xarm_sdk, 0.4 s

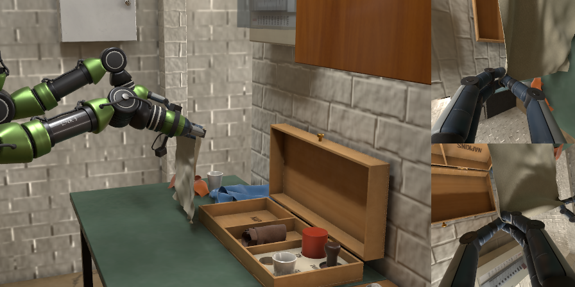R 573 -59 287, 77 54 -35, -53 84 11, 0, tips 0 -4 145, 12 4 147, -12 2 148. L 573 178 286, 85 -23 -48, -46 12 -88, 0, tips 0 2 145, 12 -4 146, -12 -3 148. Base. Camera 109 -1396 586, 35 91 -23, 93 -36 0
right.set_servo_cartesian([572.6, -59.5, 287.3, 162.6, 68.2, -163.7])
right.set_gripper_position(0)
right.move_thumb(0.0, -4.2, 144.8)
right.move_index(11.5, 3.8, 146.8)
right.move_middle(-11.5, 2.3, 147.6)
left.set_servo_cartesian([572.9, 178.1, 285.8, -118.5, -0.1, -105.1])
left.set_gripper_position(0)
left.move_thumb(0.0, 2.5, 145.1)
left.move_index(11.5, -4.3, 146.4)
left.move_middle(-11.5, -3.1, 147.7)
base.move(0.0, 0.0, 0.0)

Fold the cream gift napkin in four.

right.set_servo_cartesian([549.2, -59.2, 246.3, 188.9, 67.3, -137.3])
right.move_thumb(0.0, 18.9, 130.9)
right.move_index(11.5, -14.8, 136.6)
right.move_middle(-11.5, -18.9, 136.0)
left.set_servo_cartesian([550.2, 178.0, 244.8, -120.5, 0.0, -105.1])
left.move_thumb(0.0, -21.9, 129.8)
left.move_index(11.5, 13.9, 136.5)
left.move_middle(-11.5, 18.6, 135.9)
base.move(0.0, -0.1, 0.0)
